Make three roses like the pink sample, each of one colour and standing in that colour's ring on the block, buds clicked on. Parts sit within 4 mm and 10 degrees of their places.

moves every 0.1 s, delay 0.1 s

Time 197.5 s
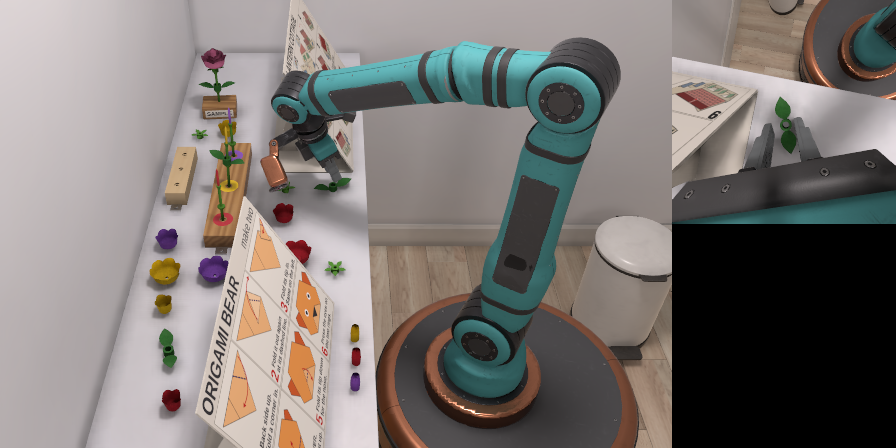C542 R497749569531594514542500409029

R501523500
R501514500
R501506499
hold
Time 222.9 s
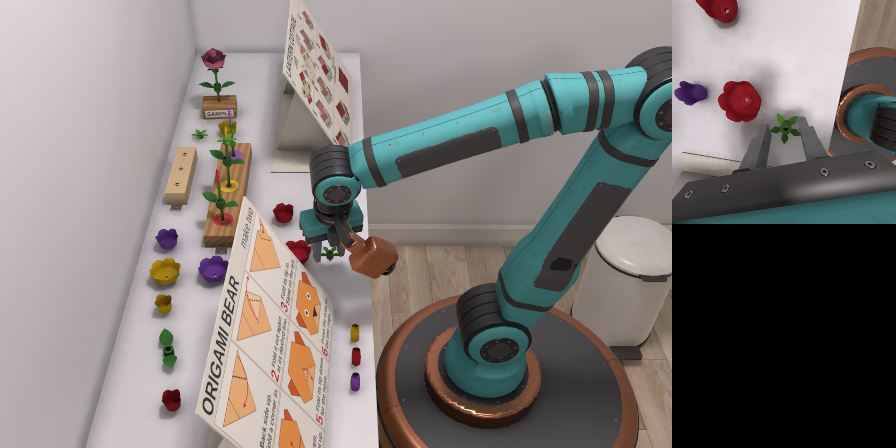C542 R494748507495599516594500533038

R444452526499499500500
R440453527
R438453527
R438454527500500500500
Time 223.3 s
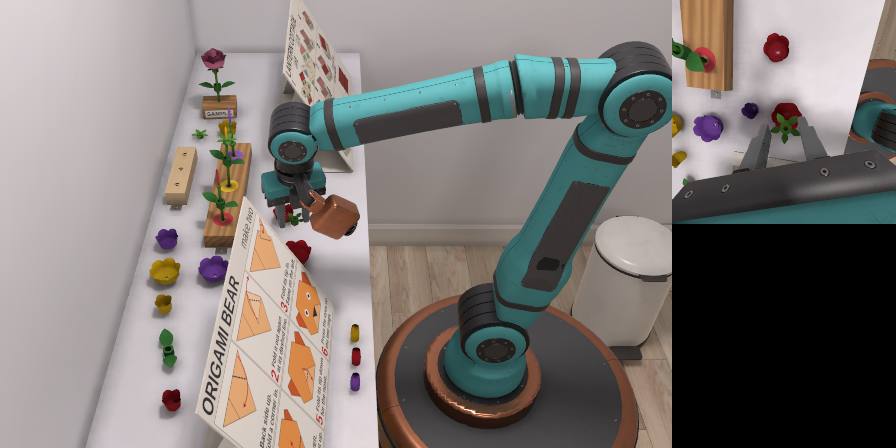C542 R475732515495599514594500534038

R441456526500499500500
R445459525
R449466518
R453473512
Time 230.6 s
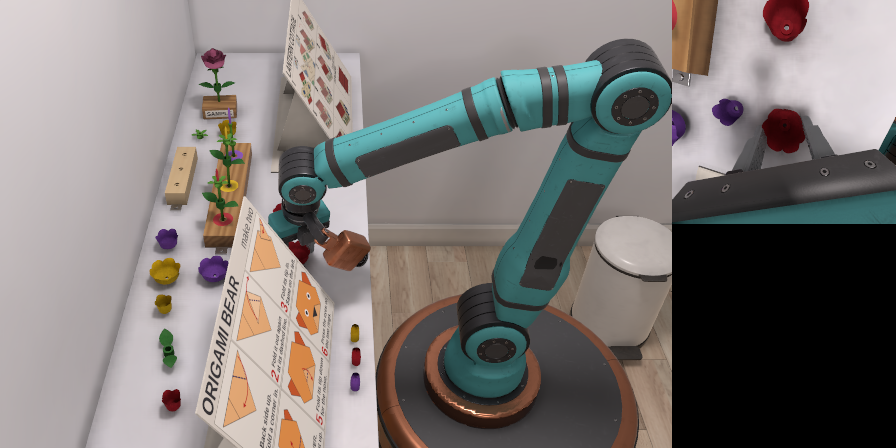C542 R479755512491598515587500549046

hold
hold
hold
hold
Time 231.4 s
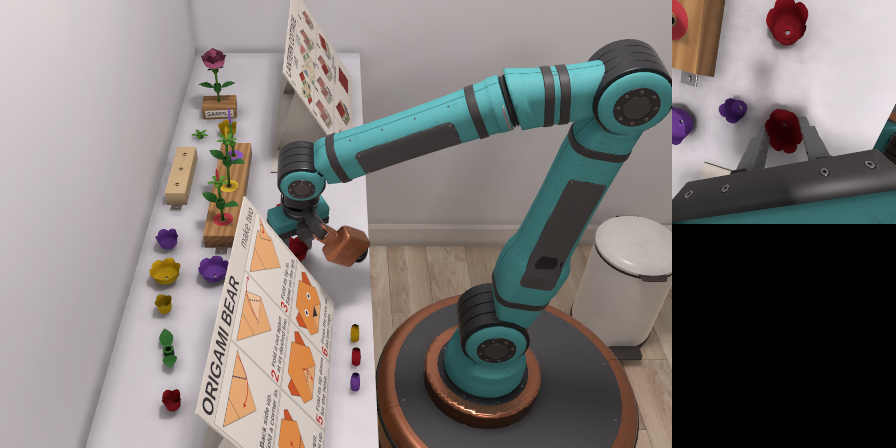C542 R478751512491598515587500549041

R461443513
R452438516
R448437517
R449439517
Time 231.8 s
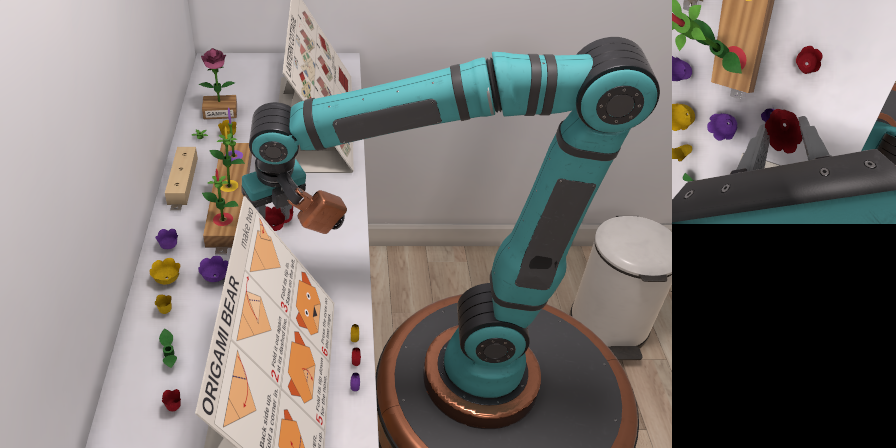C542 R465732516492598515587500549041

R452445515
R457453514
R462465514
R467477514
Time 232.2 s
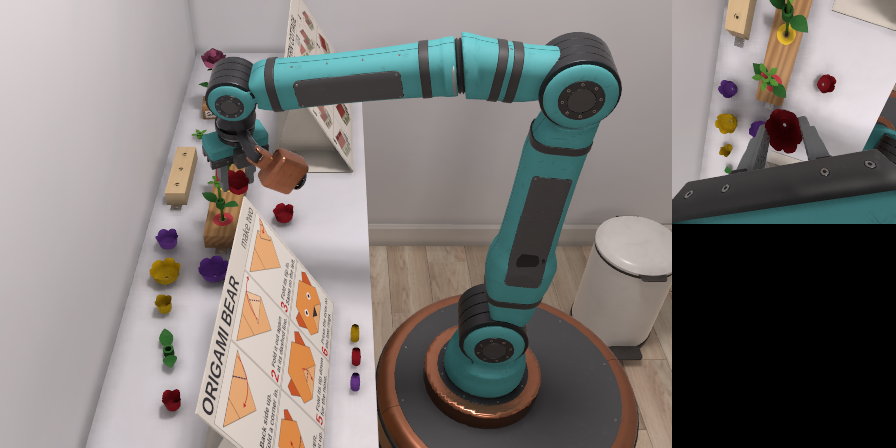C542 R450715521492599515587500549041

R475487513
R482493511
hold
R496498503
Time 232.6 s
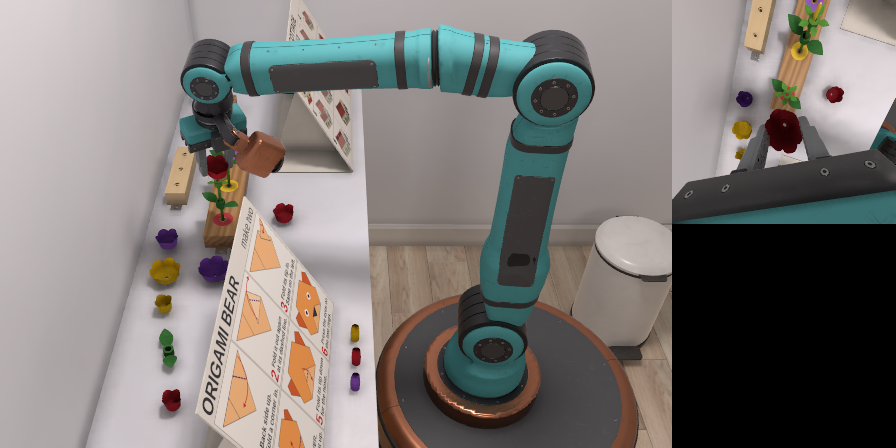C542 R441710525492599515587500549041

hold
hold
hold
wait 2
R500500509
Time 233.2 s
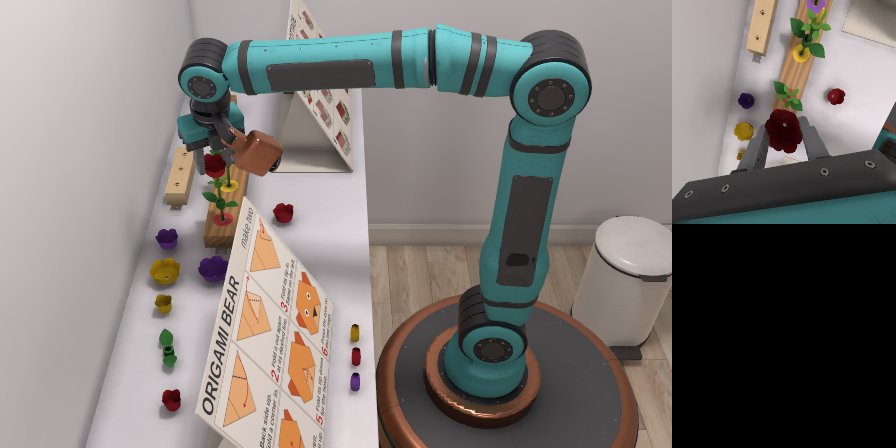C542 R440710526491598515587500549041

R499500519
R498503527
R498505528
R499509520
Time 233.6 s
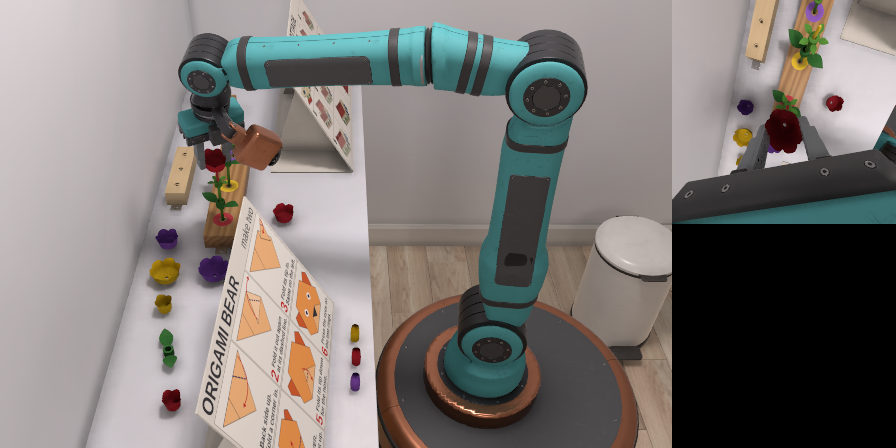C542 R439711532491598515587500549041

R500511511
R501512503
R501512500
R501513497
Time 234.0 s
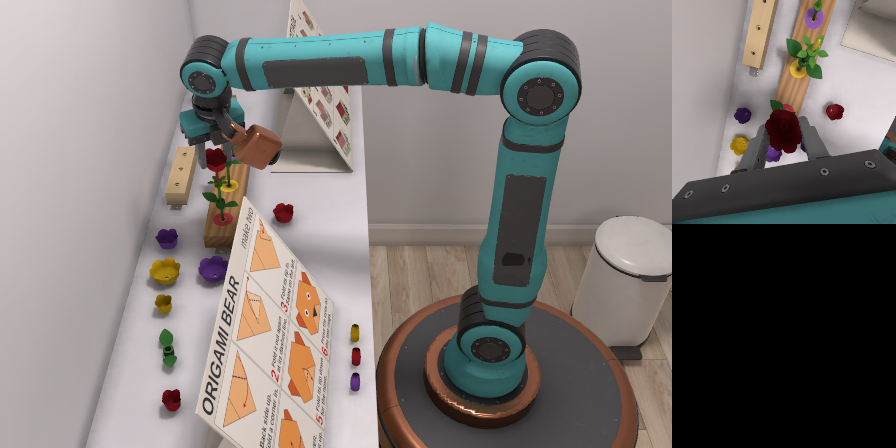C542 R439715536491598515587500549041

R501513495
R501513494
R501512495
R501508497
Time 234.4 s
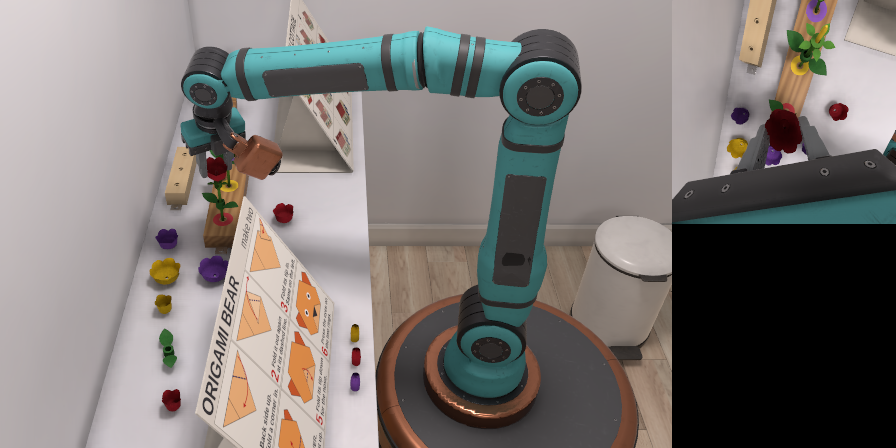C542 R439720534491598515587500549041

hold
R501500499
hold
hold
R501499500500500500526
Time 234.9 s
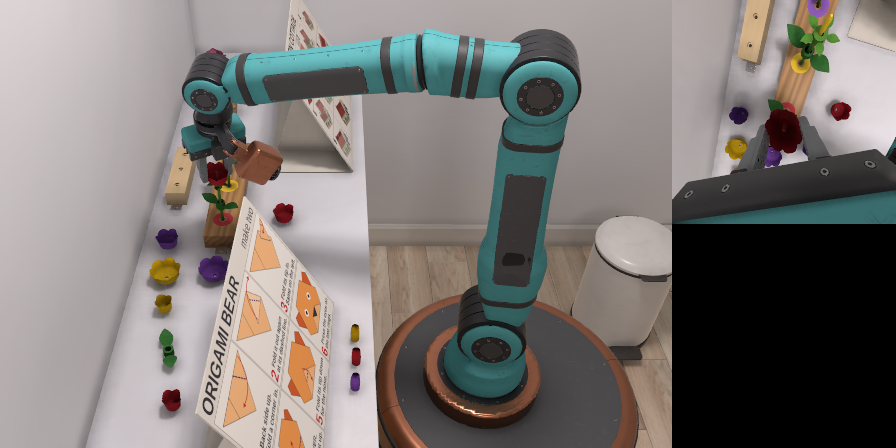C542 R439722534491598515587500549041

hold
hold
hold
R501493500
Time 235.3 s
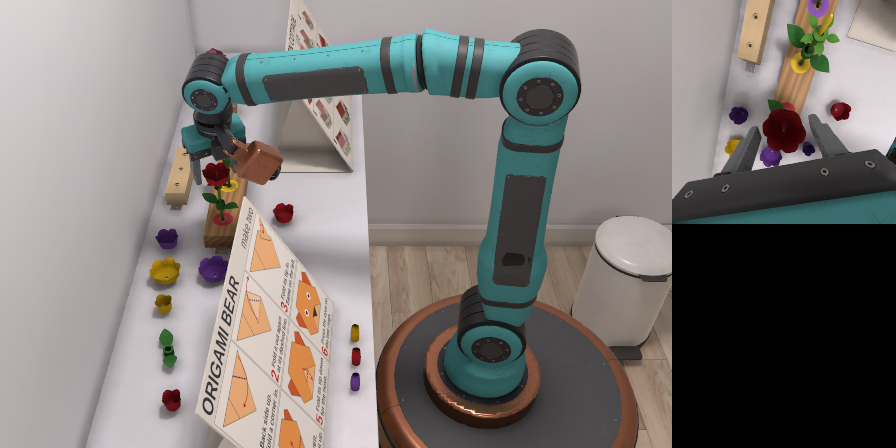C542 R439722534491598515587500549067

R501484500
R497478495500499500500
R491478488500497500500
R481482477500495500500
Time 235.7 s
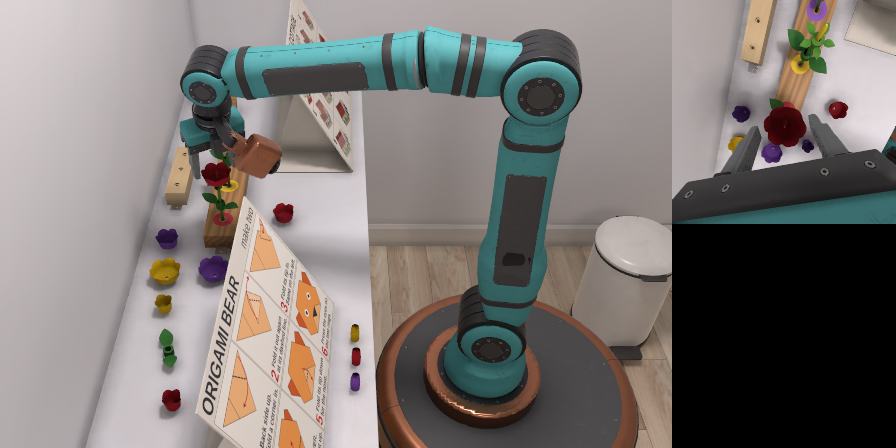C542 R439717533491598515587500549067

R471485466500492500500
R465492460499490499500
R464501459498489499500
R468517462498488499500
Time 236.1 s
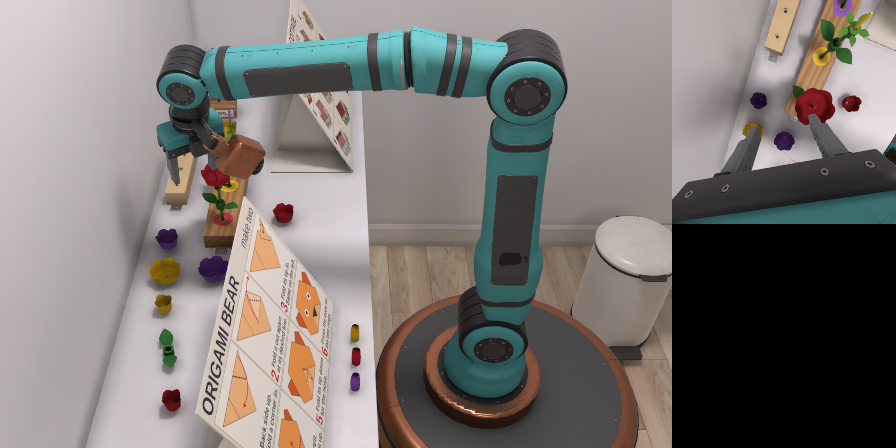C542 R429713522491599514582499557067

R472537463498487499500
R477553465499486499500
R481563466500486500500
R486561468500486501500
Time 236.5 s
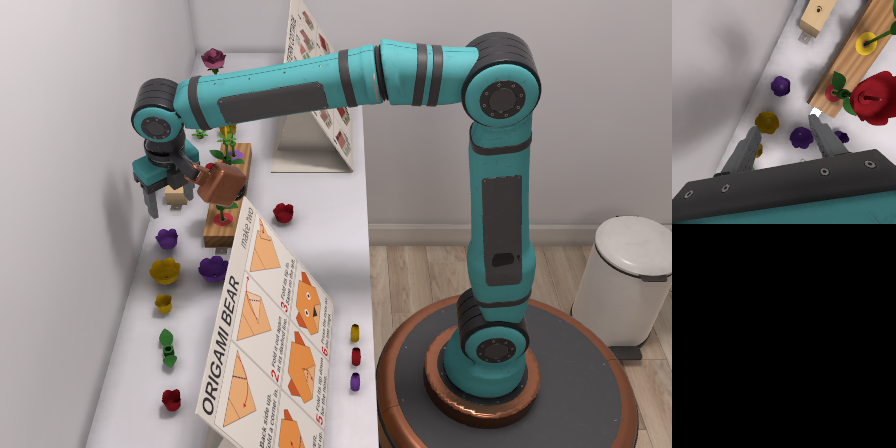C542 R420725510491599511573499568067

R489553471501488502500
R492541476501490502500
R494531482501492502500
R496519488
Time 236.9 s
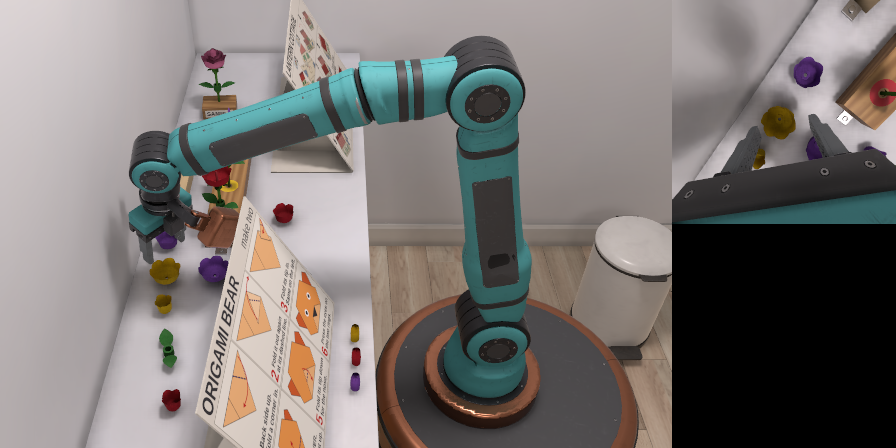C542 R416743501488599511563499578067

hold
R500502498
hold
R501499500
hold
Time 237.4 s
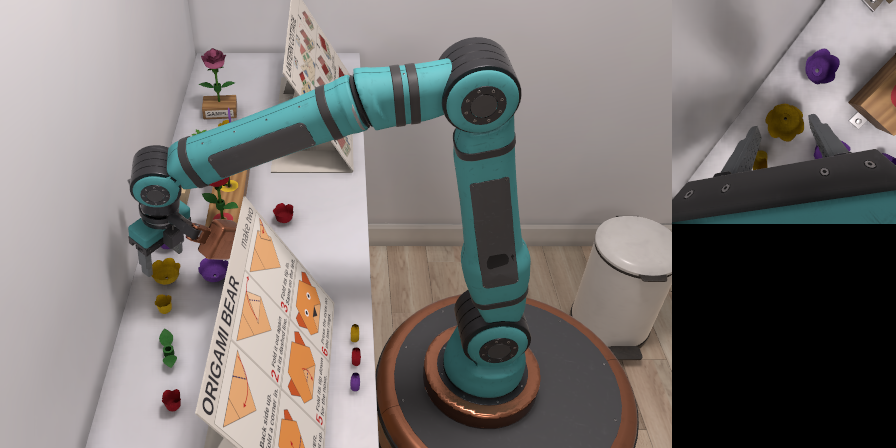C542 R415747499486598511560499580067

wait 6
R501508501
R501517501499499500500
R501523501
R501522501
R501513500
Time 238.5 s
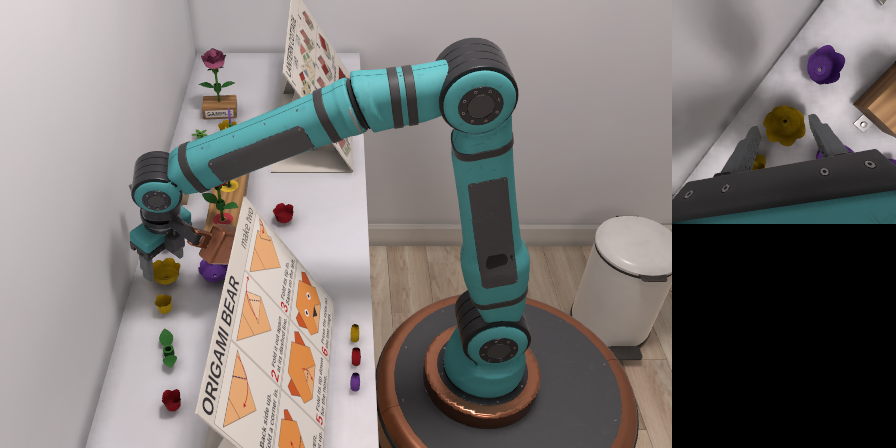C542 R415751499486599510560500580067

R501506500
hold
hold
R501499500500500500473
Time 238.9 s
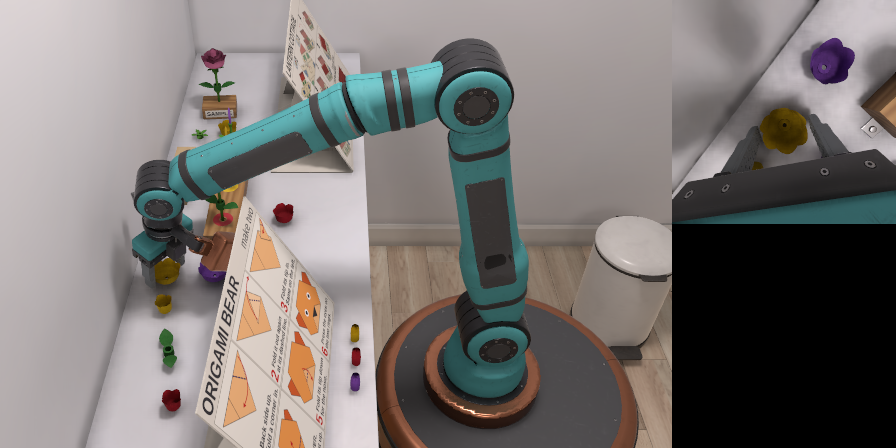C542 R415755499486599510560500580067

hold
hold
hold
hold
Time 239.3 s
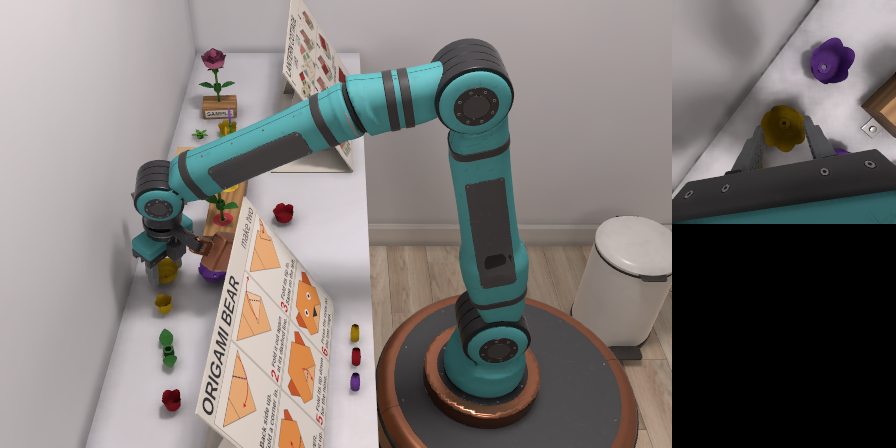C542 R415755499486599510560500580048

hold
hold
hold
hold
R501489501
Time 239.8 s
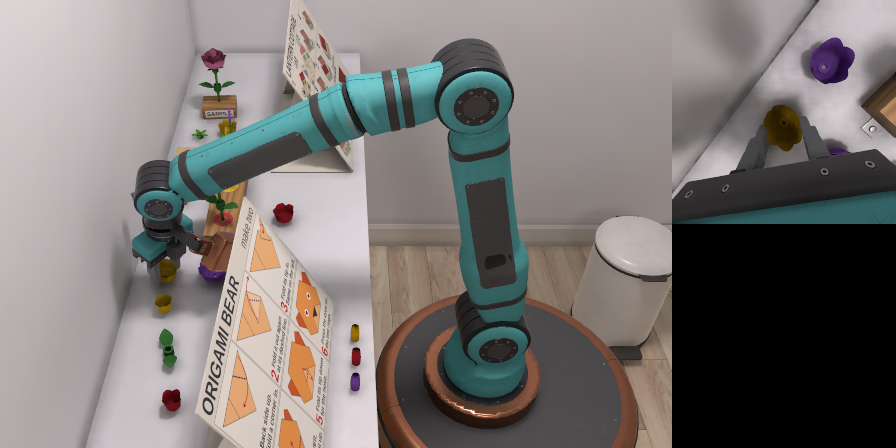C542 R415755499486599510560500580041

R502478504500501501500
R505463512500502501500
R509454521500503501500
R512443532501504501500
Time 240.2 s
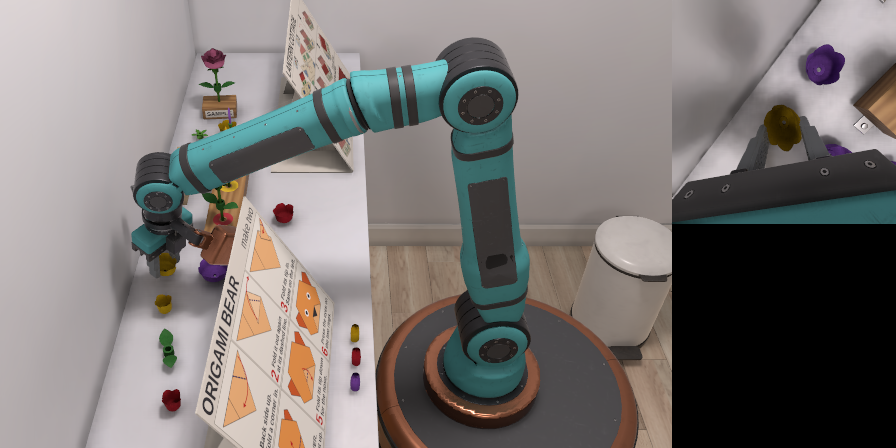C542 R415750500486598510560500580041

R514436540501505500500
R514429544501505500500
R514427546500505500500
R517431548
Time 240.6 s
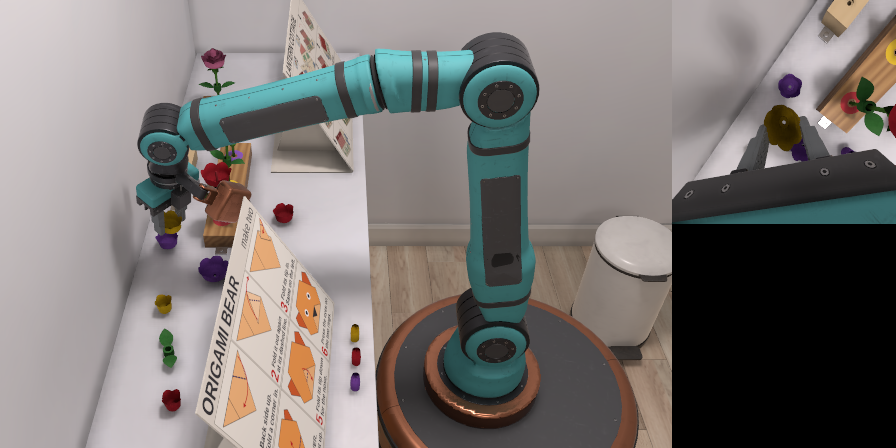C542 R419730512486598511564500577041

R521440552500503500500
R530456557
R536471560
R539483558
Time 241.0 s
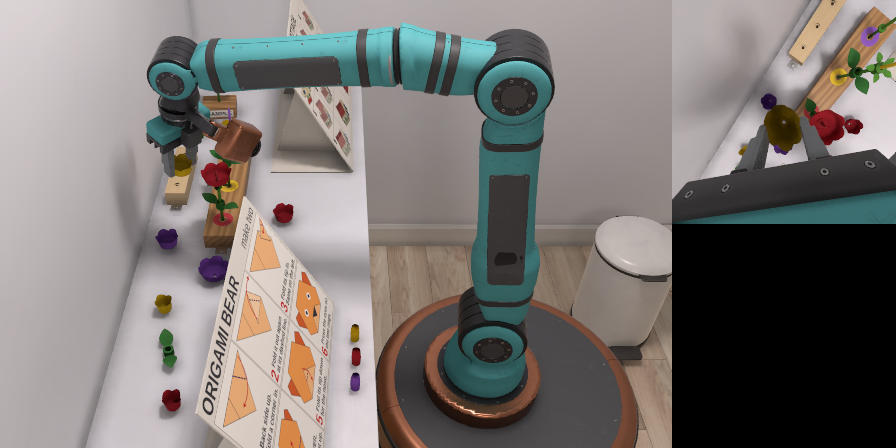C542 R425709528487598511567501574041

R538488552
R532493543
R526495534
R519497525500501499500
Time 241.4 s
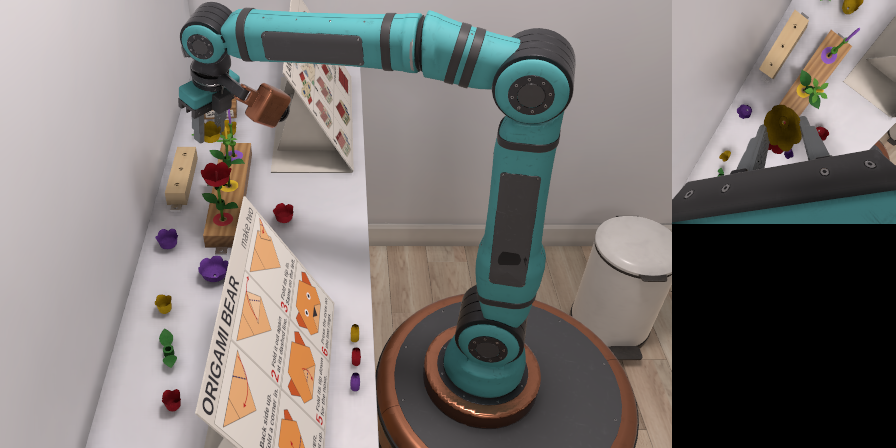C542 R437705547486598511567501574041

R513498517
R508499509
hold
R502499500501500500500
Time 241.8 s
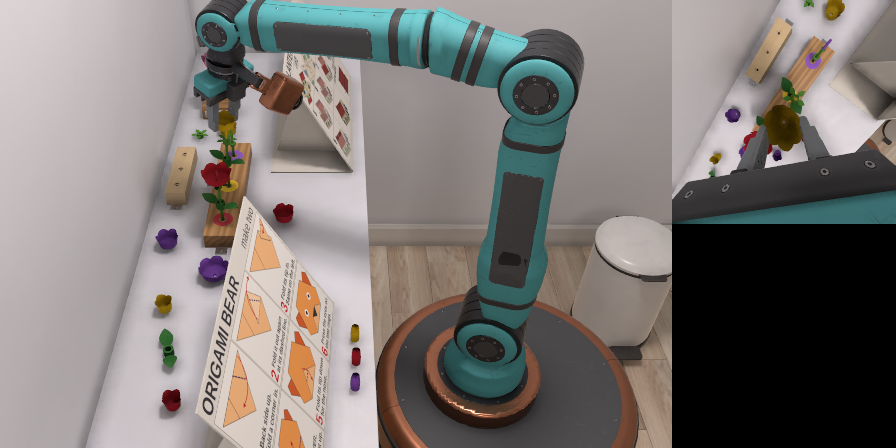C542 R442704554487599511568501574041

hold
hold
hold
hold
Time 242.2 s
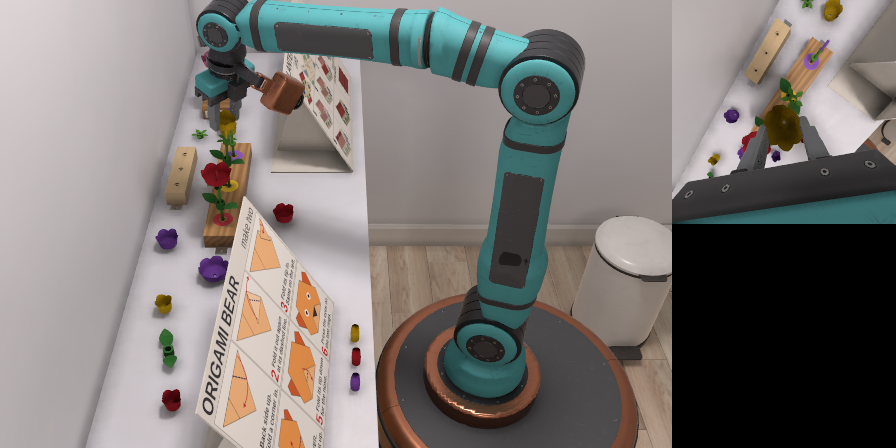C542 R443704554487599512568500574041

hold
hold
hold
R501499499
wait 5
R500499509
R499500518
R498504524
R498508523
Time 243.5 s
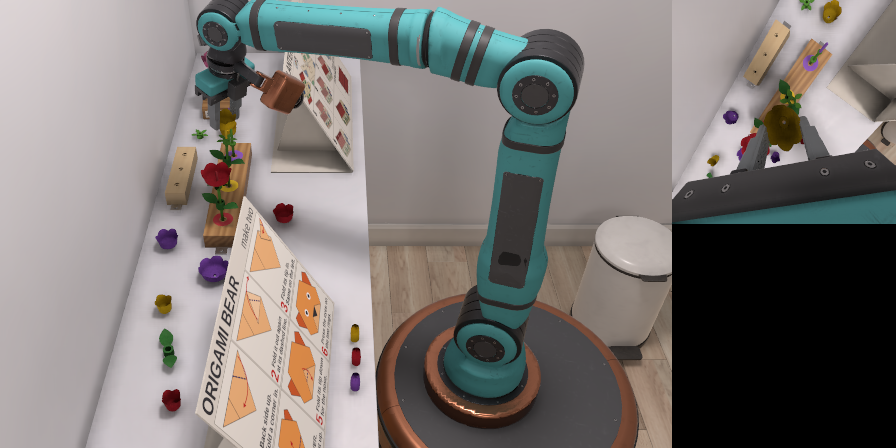C542 R442704556487599512567500574041

R500511515
R500512507
R500511501
R499511499
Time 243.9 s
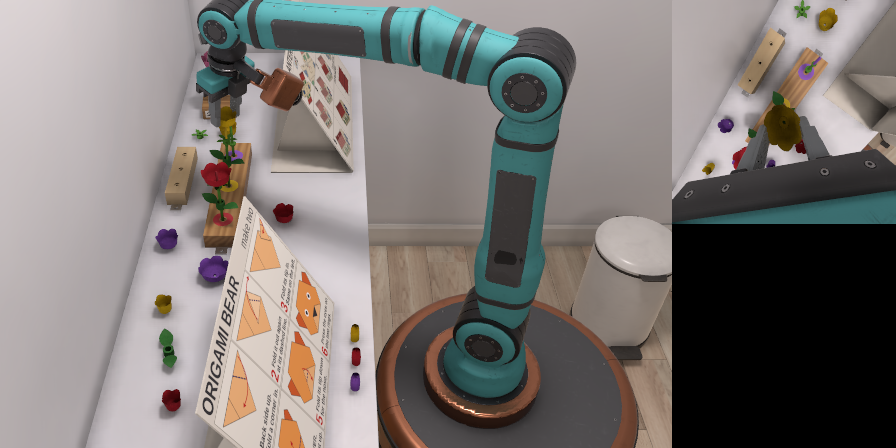C542 R442708562487599511568500574041

R498511496
R497512495
R496512494
R496511495
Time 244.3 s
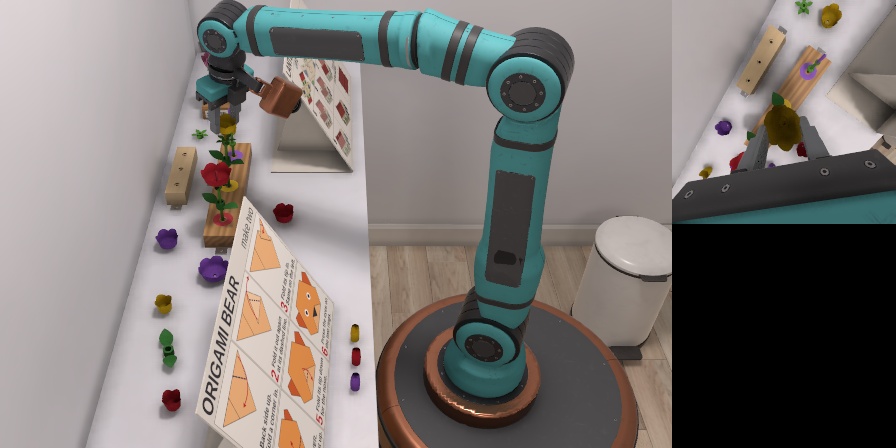C542 R441712561487599512568500574041

R498508497
hold
hold
hold
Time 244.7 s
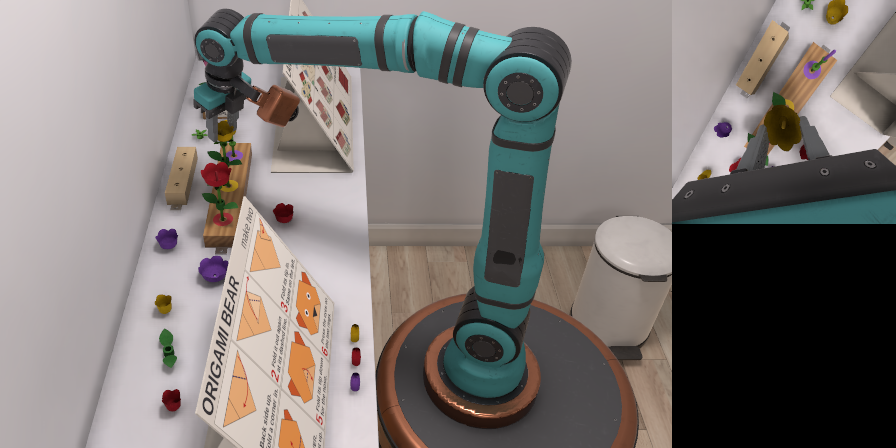C542 R440715561487599512568500574041

hold
R501498499500500500526
hold
hold
hold
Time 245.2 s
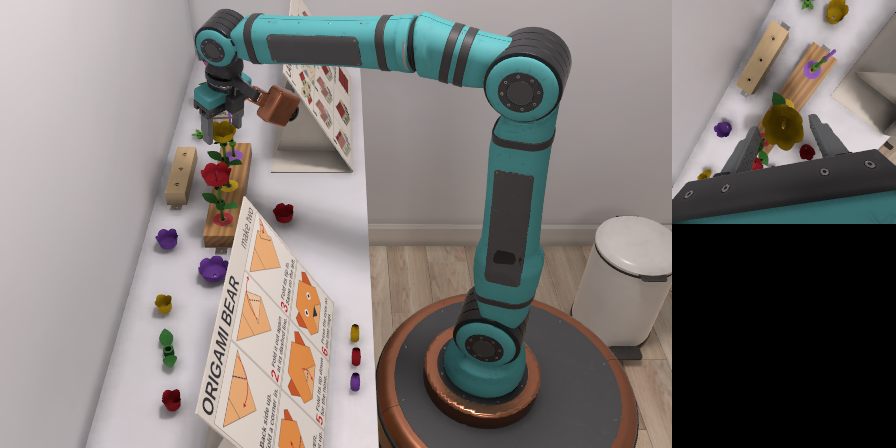C542 R440715560487599512568500574067

R501494499
R501486499
R504481497
R509482492500500500497
R518490484
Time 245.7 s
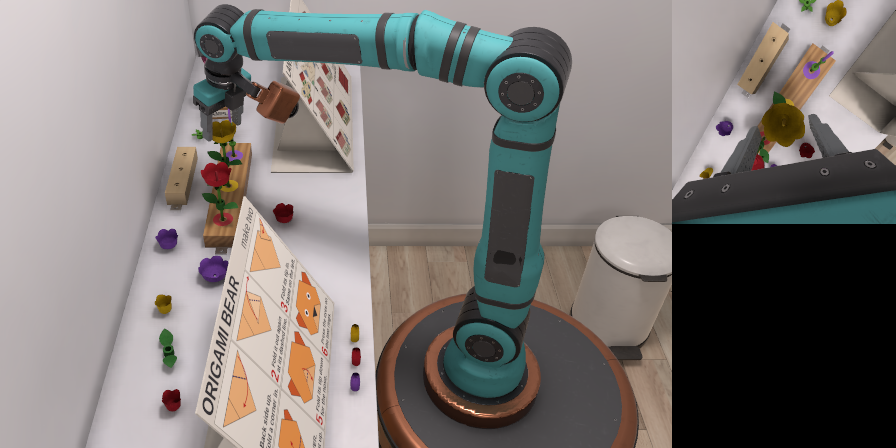C542 R440712560488599512568500574067

R527500476500500500496
R534511475500500500489
R536520481
R536531487
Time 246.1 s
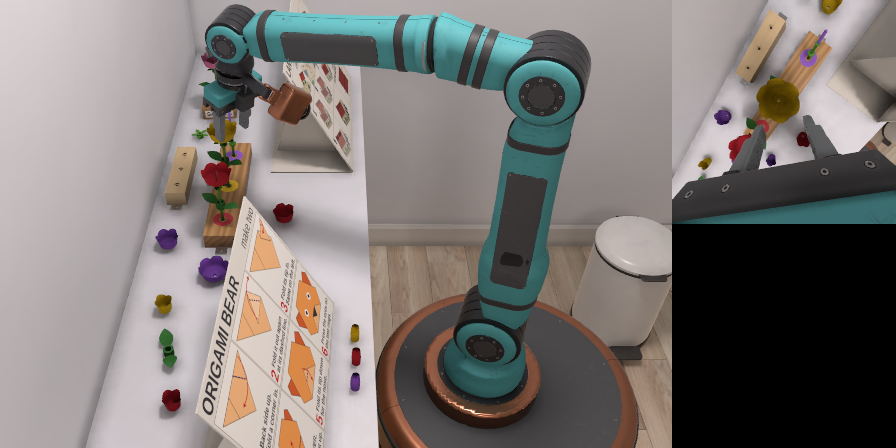C542 R447711554487599512568500574053

R535542487
R534551484
R533557481
R531555481500500500500
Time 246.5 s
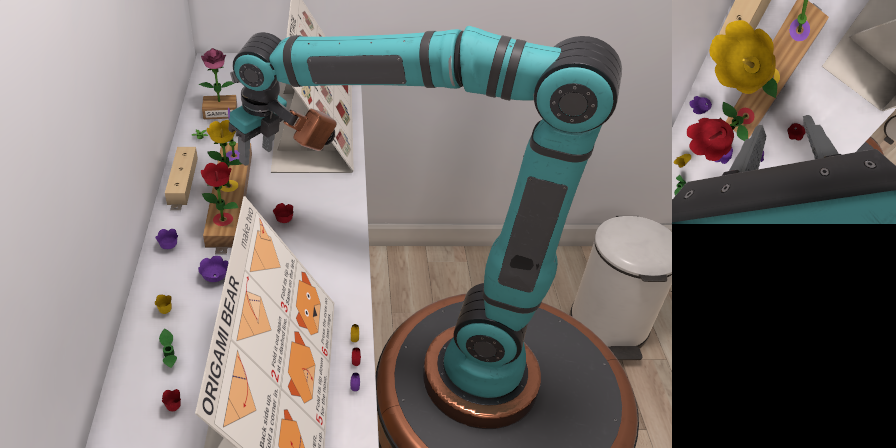C542 R459724549487599512568500574053

R527549483
R522538487
R516528490
R511518494
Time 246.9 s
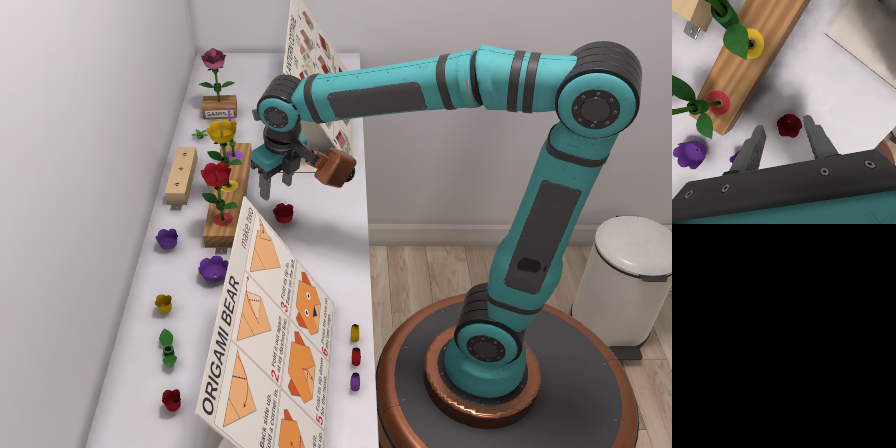C542 R468741544487598512568500574053

R506509497
hold
hold
hold
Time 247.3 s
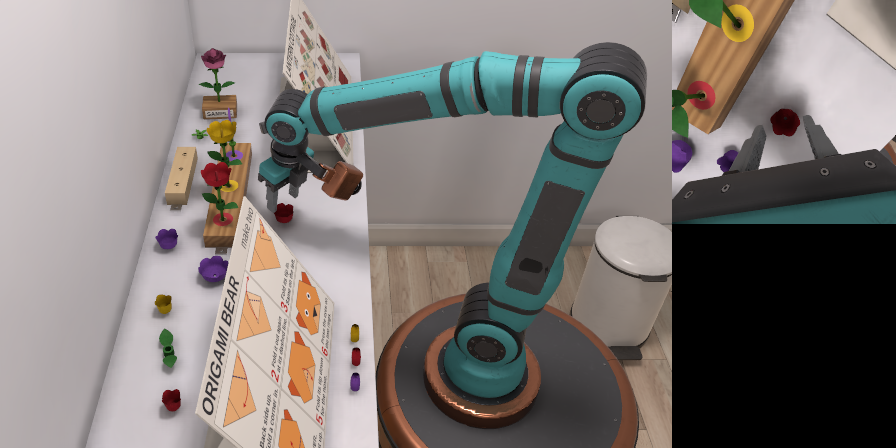C542 R470746542487598512568500574053

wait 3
R501508499
R502517499
R502522499
R501520499
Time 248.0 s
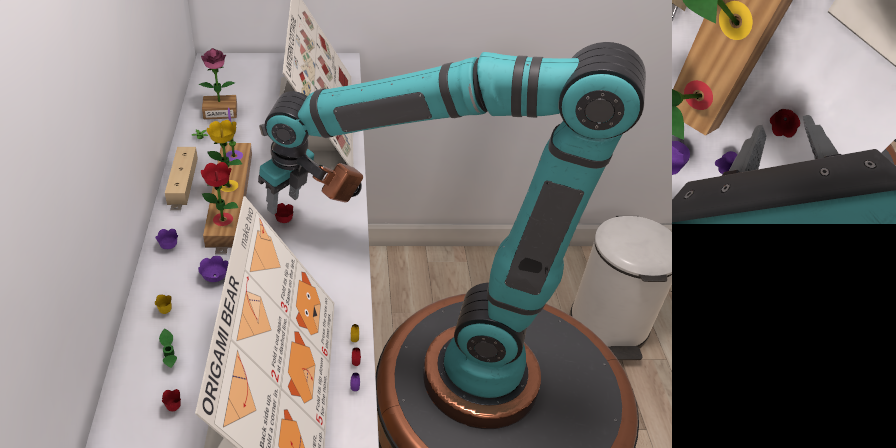C542 R470748542487599512568500574053

R501513500
hold
R501501500
hold
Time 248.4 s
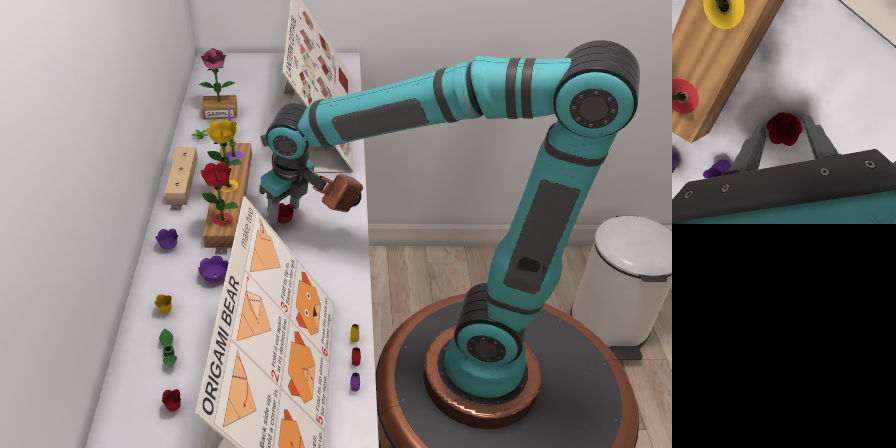C542 R470754542487599512568500574053

R501499499500500500477
hold
hold
hold
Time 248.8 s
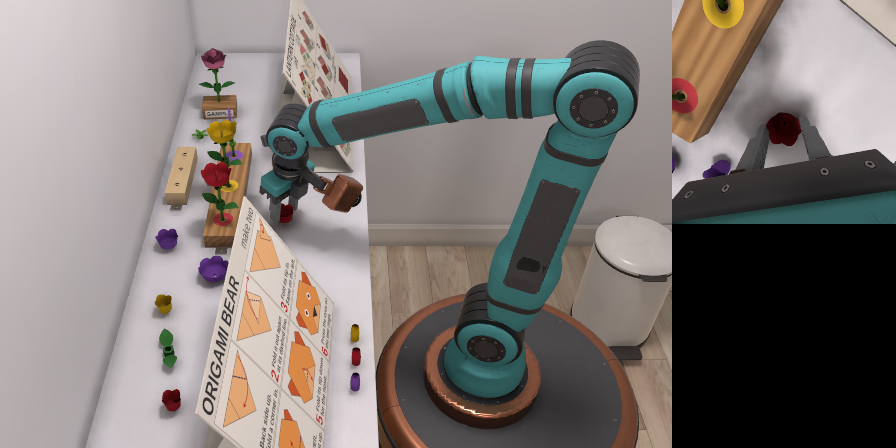C542 R471754542487599512568500574040

hold
hold
hold
hold
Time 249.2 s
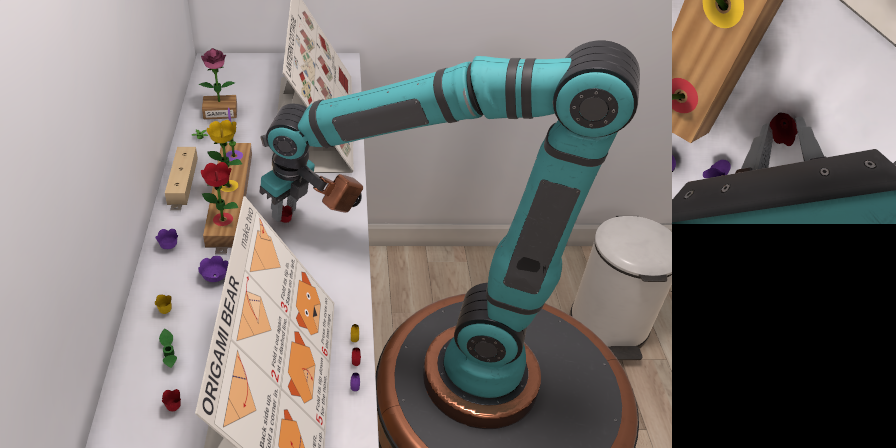C542 R471754542487599512568500574032

hold
R501490500
R500480499
R497465495
R493455490
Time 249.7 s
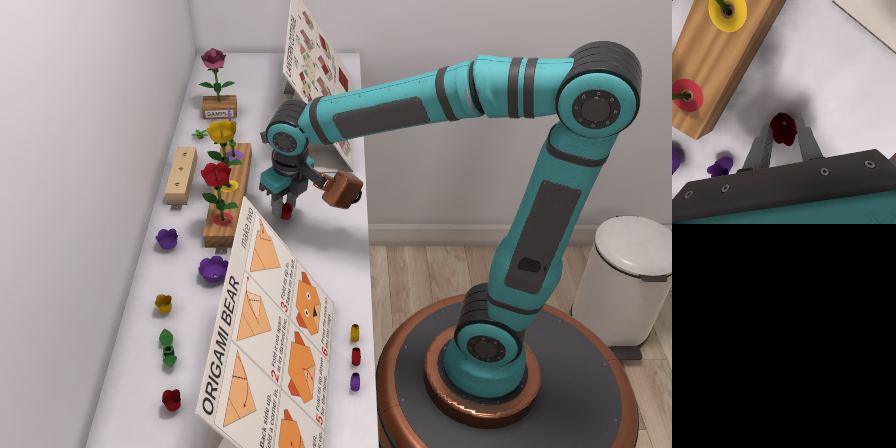C542 R470751542487599512568500574031

R487445482
R481438476
R477434472
R475434471
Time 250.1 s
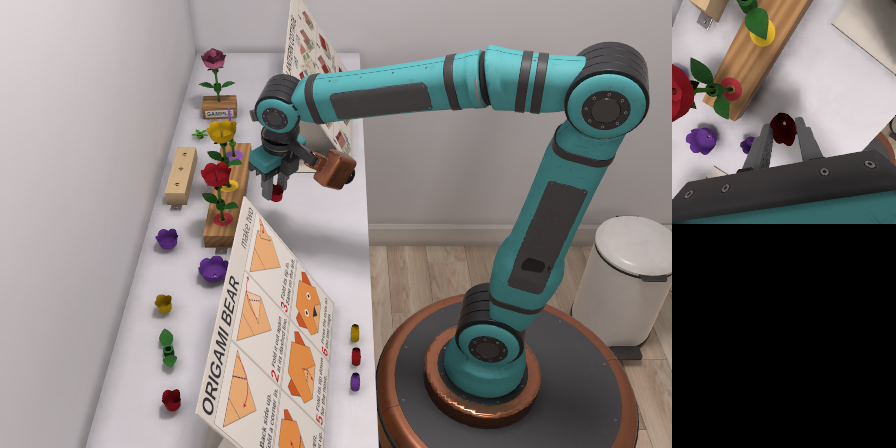C542 R466733536487599512568500574031

R474438475
R473445480
R468459486
R463474490
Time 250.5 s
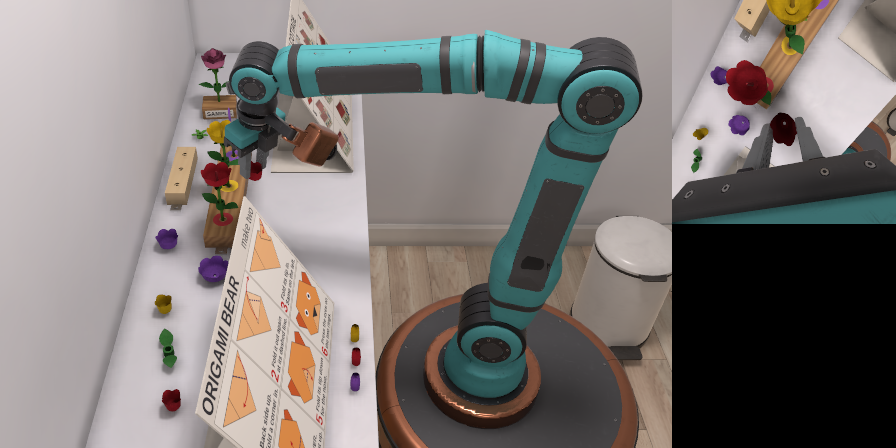C542 R457713528488599512568500574031

R463489495
R467498497
R476502498500500501500
R484502499
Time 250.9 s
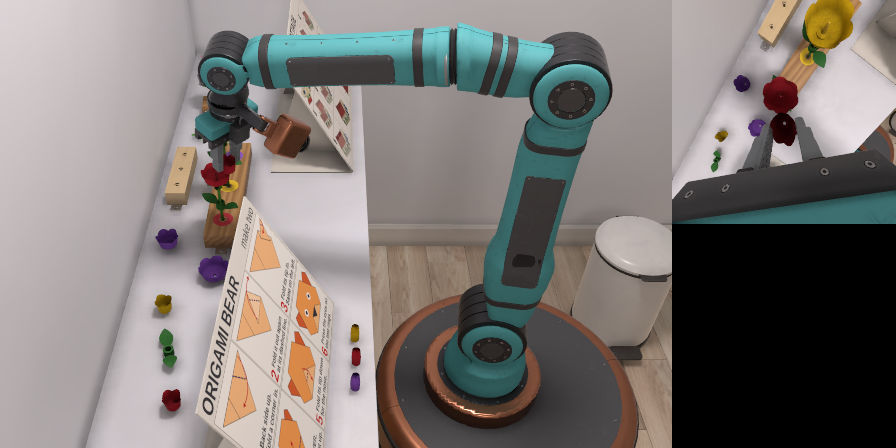C542 R445709526488599512568500574031

hold
R497499500
hold
hold
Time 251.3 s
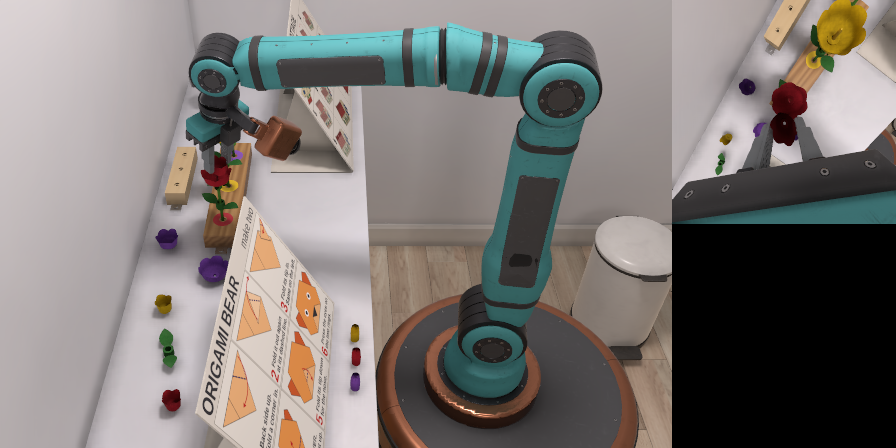C542 R442709526487598512568500574031

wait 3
R497500510
R494502519
R492507522
R494512518
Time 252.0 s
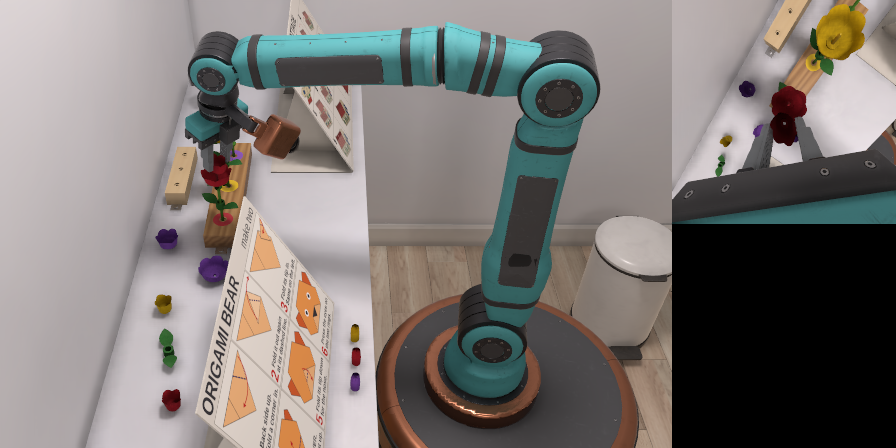C542 R441710529487598512568500573031

R498514510
R500514504
R501514501
R501513500
